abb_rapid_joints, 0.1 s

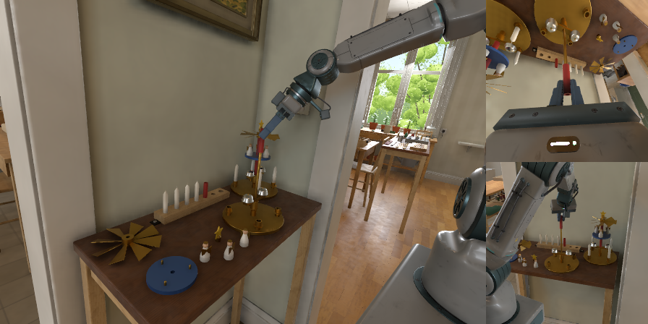R joints 79 31 84 117 -15 33 -32, 549 -6 266, 44 37 -82, -64 77 0, 13. Torso joints 537. Base. Camera 103 500 369, 69 -67 -27, -67 -73 9
MoveAbsJ [78.7,30.8,84.5,116.6,-14.8,32.5,-31.8], vmax, fine, tool0;
g_MoveTo 12.9;
Set_torso [536.5];
Set_base [0.0,0.0,0.0];

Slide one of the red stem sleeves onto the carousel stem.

MoveAbsJ [73.3,32.7,76.9,120.6,-17.8,25.2,-31.5], vmax, fine, tool0;
g_MoveTo 0.1;
